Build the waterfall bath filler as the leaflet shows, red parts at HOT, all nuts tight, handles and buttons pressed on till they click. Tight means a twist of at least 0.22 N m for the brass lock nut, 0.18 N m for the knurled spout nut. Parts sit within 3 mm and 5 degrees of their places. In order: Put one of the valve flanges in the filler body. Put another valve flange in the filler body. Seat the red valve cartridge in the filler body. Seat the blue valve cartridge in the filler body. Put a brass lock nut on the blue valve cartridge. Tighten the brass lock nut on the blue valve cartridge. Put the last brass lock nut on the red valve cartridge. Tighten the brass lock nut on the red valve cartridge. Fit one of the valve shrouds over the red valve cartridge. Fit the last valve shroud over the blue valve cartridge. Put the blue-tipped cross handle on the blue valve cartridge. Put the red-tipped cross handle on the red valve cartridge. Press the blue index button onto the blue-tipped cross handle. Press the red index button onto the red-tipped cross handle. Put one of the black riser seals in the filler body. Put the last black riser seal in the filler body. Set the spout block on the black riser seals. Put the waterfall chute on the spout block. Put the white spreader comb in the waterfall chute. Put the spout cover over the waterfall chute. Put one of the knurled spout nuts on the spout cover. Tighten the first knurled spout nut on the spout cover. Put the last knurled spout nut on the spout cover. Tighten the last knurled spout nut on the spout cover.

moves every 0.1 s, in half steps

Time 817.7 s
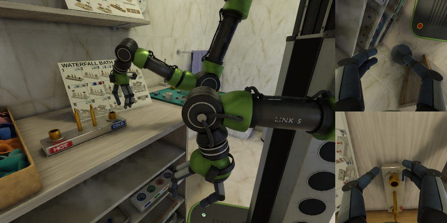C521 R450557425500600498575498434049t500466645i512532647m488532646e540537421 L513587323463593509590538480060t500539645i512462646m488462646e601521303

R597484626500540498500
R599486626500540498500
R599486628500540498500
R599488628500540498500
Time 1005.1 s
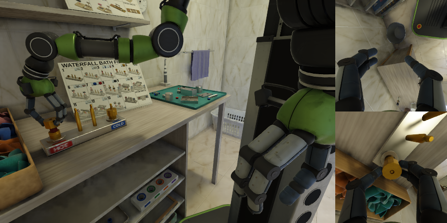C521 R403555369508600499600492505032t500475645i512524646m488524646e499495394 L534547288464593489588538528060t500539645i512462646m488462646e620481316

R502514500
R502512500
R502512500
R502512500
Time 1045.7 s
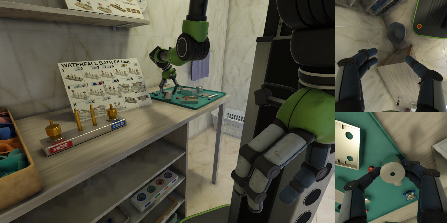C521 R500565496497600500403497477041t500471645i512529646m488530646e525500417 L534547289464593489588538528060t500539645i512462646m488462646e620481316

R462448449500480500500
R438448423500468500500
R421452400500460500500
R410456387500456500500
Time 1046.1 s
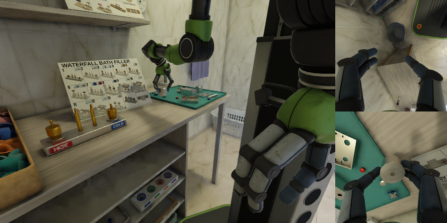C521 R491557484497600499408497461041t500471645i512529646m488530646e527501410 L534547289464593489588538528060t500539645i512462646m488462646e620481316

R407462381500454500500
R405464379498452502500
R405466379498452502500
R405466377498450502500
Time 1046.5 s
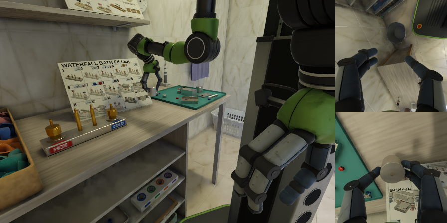C521 R478552467498600499419498441041t500471645i512529646m488530646e532501403 L534547289464593489588538528060t500539645i512462646m488462646e620481316

R405466377498450502500
R403466376500450502500
R403466376500448504500
R403466376502446506500
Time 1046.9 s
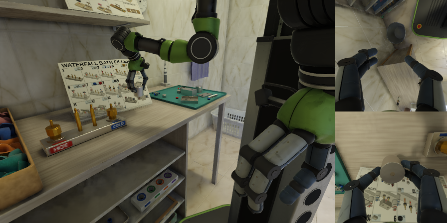C521 R461546445498600499442498419041t500471645i512529646m488530646e533501403 L534547289464593489588538528060t500539645i512462646m488462646e620481316

R403464376499446508500
R405464377499446508500
R403466376500448506500
R403466378500450504500
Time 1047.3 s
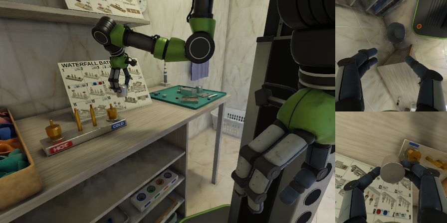C521 R446540425495600499468497405041t500471645i512529646m488530646e529501404 L534547289464593489588538528060t500539645i512462646m488462646e620481316

R401466378500450502500
R401464376498452500500
R401464376498454498500
R403464376498456496500
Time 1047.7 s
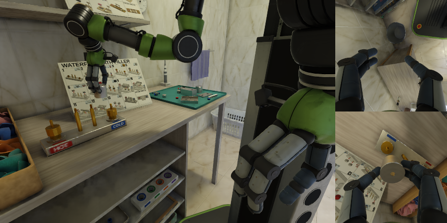C521 R430535405496600498494497400041t500471645i512529646m488530646e516500401 L534547289464593489588538528060t500539645i512462646m488462646e620481316

R403464376499458492500
R403466376499456492500
R403470376498456496500
R407484381498454498500
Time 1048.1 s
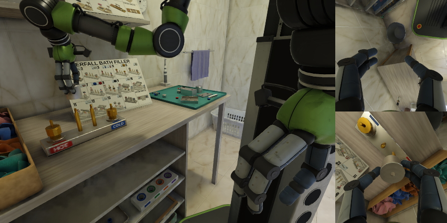C521 R415531385501600497518497402041t500471645i512529646m488530646e500495394 L534547288464593489588538528060t500539645i512462646m488462646e620481316

R412504387498456500500
R429530406500462502500
R451552434500474502500
R473560462498484502500
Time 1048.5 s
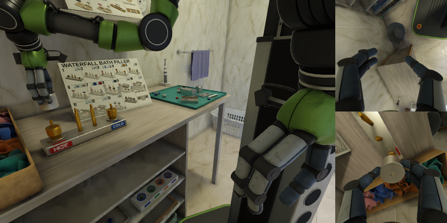C521 R404536370502600498537497407041t500471645i512529646m488530646e490490387 L534547288464593489588538528060t500539645i512462646m488462646e620481316

R487552483
R496538496
R500522500
R502510502500500502500
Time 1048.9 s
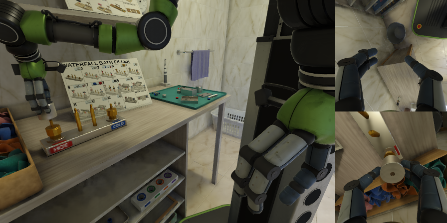C521 R403542369502600497539496408041t500471645i512529646m488530646e489489386 L534547288464593489588538528060t500539645i512462646m488462646e620481316

hold
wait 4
R504498502
hold
hold
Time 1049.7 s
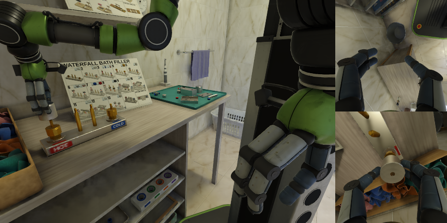C521 R403542369501600497539497408041t500471645i512529646m488530646e489490387 L534547288464593489588538528060t500539645i512462646m488462646e620481316

R502498502
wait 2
R502500502
R502502504496500498500
R502506506496500496500
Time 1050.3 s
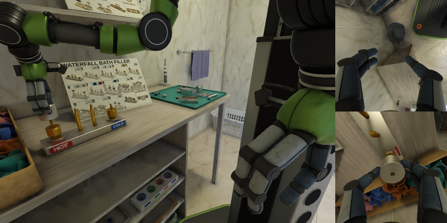C521 R403542370501600497539496408041t500471645i512529646m488530646e489490387 L534547288464593489588538528060t500539645i512462646m488462646e620481316

R502508504
R502512502
R502512500
R502514500
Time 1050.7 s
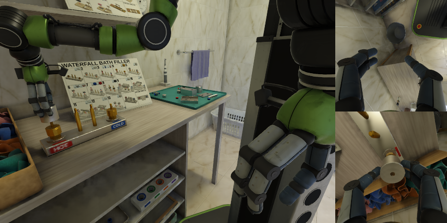C521 R403545370503600495539494408041t500471645i512529646m488530646e489490387 L534547288464593489588538528060t500539645i512462646m488462646e620481316

R502514500
R502514500
R502514500
R502512500
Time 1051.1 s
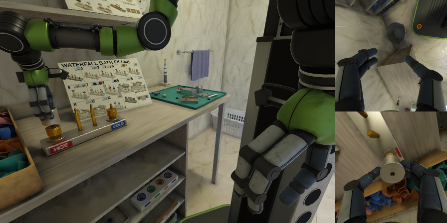C521 R403547370503600495539494408041t500471645i512529646m488530646e489490387 L534547288464593489588538528060t500539645i512462646m488462646e620481316

R502512500
R502512500
R502514500
R502514500
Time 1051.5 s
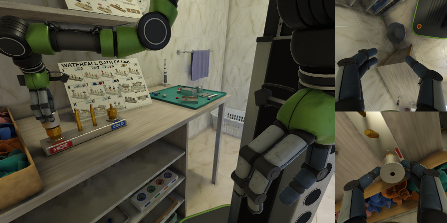C521 R403550370503600495539495408041t500471645i512529646m488530646e489490387 L534547288464593489588538528060t500539645i512462646m488462646e620481316

R502514502
R502512502
R502514502
R502514500
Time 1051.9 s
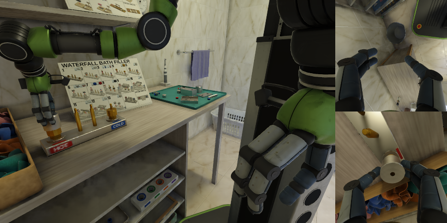C521 R403552370503600495539494408041t500471645i512529646m488530646e488489387 L534547288464593489588538528060t500539645i512462646m488462646e620481316

R502514500
R502512500
R502512500
R502514500t500520494i500481494
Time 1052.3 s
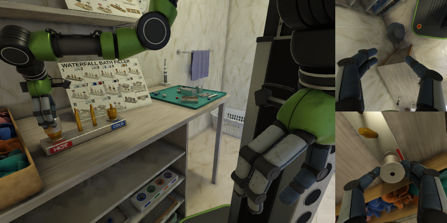C521 R403555370503600495539495408041t500471645i512529646m488530646e488489387 L534547288464593489588538528060t500539645i512462646m488462646e620481316

R502514500
R502514500
R502512500
R502516502
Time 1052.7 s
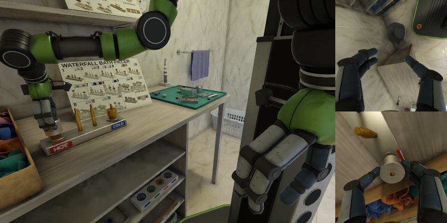C521 R403556370503600495539495408041t500471645i512529646m488529646e488489387 L534547288464593489588538528060t500539645i512462646m488462646e620481316

R500518502
R500514502
R502512502
R502512502
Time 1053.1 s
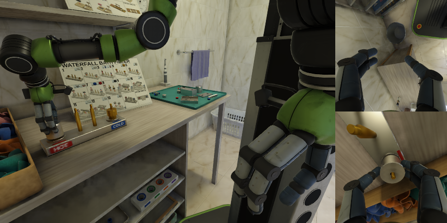C521 R403560370503600495539495408041t500471645i512529646m488530646e488489387 L534547288464593489588538528060t500539645i512462646m488462646e620481316

R502512502
R500510502
hold
hold
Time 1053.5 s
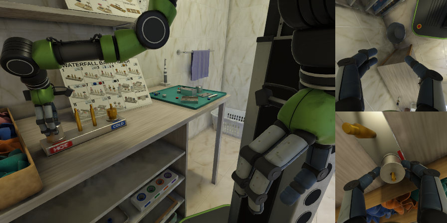C521 R403561370503600496539495408041t500471645i512529646m488530646e487489386 L534547288464593489588538528060t500539645i512462646m488462646e620481316

hold
R500498502
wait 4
R502502502t500510498i500490498m500491498
Rt500501500i500499500m500499500
R502504502t500498500i500501500m500501500
Rt500497500i500502500m500502500
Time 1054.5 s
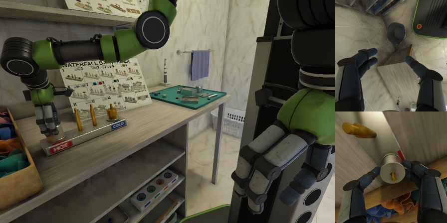C521 R403561370503600496539495408044t500470645i512531646m488531646e487489387 L534547288464593489588538528060t500539645i512462646m488462646e620481316

Rt500496500i500503500m500503500
Rt500493500i500506500m500506500
R502498500i500506500m500506500
Ri500504500m500504500
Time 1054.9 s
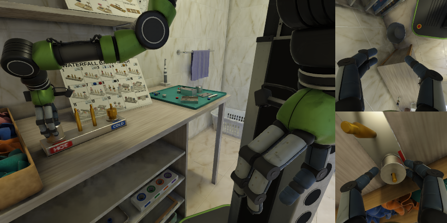C521 R403562370503600495539495408057t500463645i512537646m488537646e487489387 L534547288464593489588538528060t500539645i512462646m488462646e620481316

Rt500498500
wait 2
R500496500
R502486500
R502470500
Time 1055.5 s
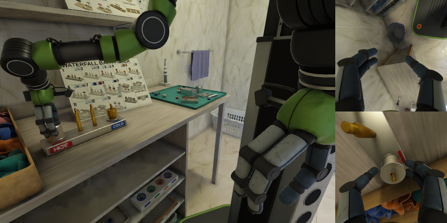C521 R403561370503600495539495408059t500462645i512537646m488538646e487489386 L534547288464593489588538528060t500539645i512462646m488462646e620481316

R502448500
R502426500
R502412500
R502410502
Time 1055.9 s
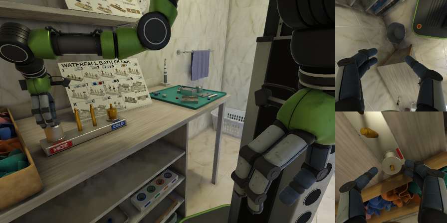C521 R403551370503600495539495408059t500462645i512537646m488538646e489490387 L534547288464593489588538528060t500539645i512462646m488462646e620481316

R502422502
R502442502
R502462500
hold
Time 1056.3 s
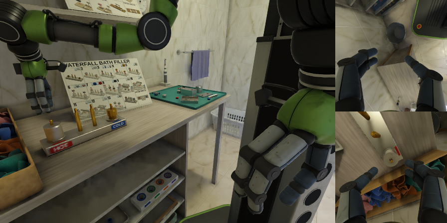C521 R403541370503600495539495408059t500462645i512537646m488538646e489490387 L534547288464593489588538528060t500539645i512462646m488462646e620481316

hold
hold
hold
B500500499
B499499492
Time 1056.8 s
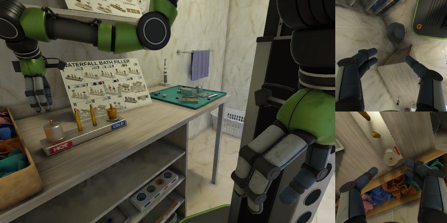C521 R403540370503600495539495408059t500462645i512537646m488538646e488489387 L534547288464593489588538528060t500539645i512462646m488462646e620481316

B497498480
B495496465
R504498504 B494494452
B492493441
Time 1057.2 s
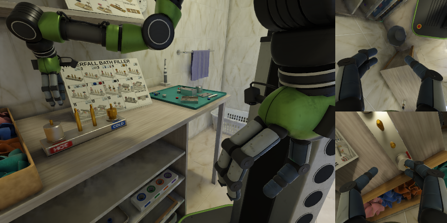C521 R406539387503600495530495405059t500462645i512537646m488538646e493489396 L529547294463593493591538519060t500539645i512462646m488462646e618481313

B491493433
B490492428
B490492426
B490492428
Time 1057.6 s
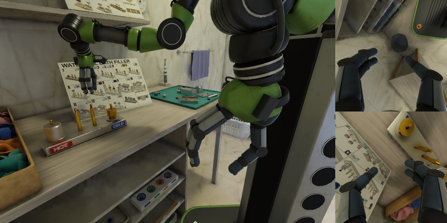C521 R419540425502600495509494401059t500462645i512537646m488538646e506489415 L520547308462593500593538500060t500539645i512462646m488462646e610481308

B491493433
B493494441
B494495452
B495496465
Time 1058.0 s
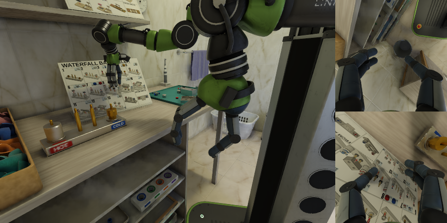C521 R436540454501600494492494401059t500462645i512537646m488538646e520489429 L514547321463593507591538483060t500539645i512462646m488462646e603481304

B497497479
hold
hold
hold
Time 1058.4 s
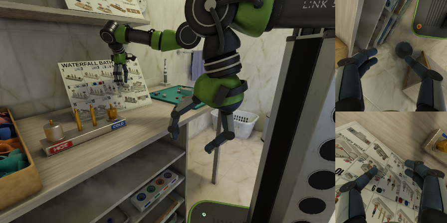C521 R441540460500600494488494401059t500462645i512537646m488538646e523489432 L513547324463593508590538480060t500539645i512462646m488462646e602481304

hold
hold
hold
hold
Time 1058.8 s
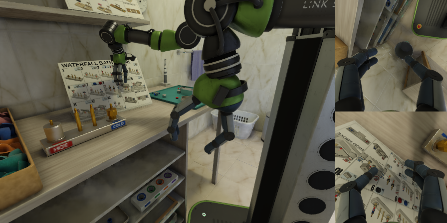C521 R440540459500600494488495401059t500462645i512537646m488538646e523489431 L513547323463593509590538480060t500539645i512462646m488462646e602481304

hold
hold
R508480503500502500500
R517464509500504500500
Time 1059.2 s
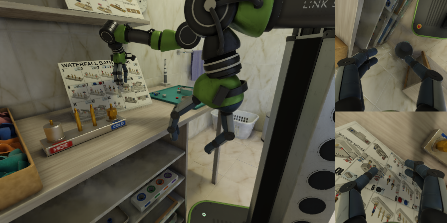C521 R441538460500600494488495401059t500462645i512537646m488538646e523489431 L513547323463593508591537480060t500539645i512462646m488462646e602481304

R548462530500514500500
R578474552500522500500
R607492570500530500500
R622506581500536500500
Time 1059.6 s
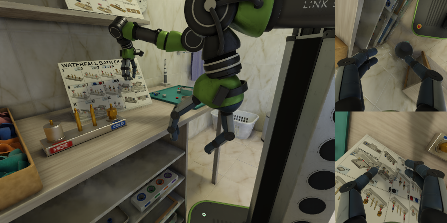C521 R453535468499600494476494403059t500462645i512537646m488538646e529493433 L513547323463593509590538480060t500539645i512462646m488462646e602481304

R628514586502538500500
R632518586502538498500
R632520586502538498500
R632522584502538498500
